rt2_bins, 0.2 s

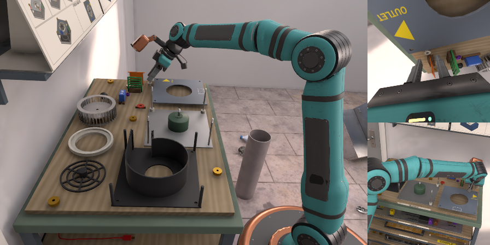R 728 -487 58, 56 7 -82, -12 99 1, 34. Camera 528 585 560, 3 -83 -56, -99 -8 7

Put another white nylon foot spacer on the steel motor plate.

0 129 128 117 125 140 128 176
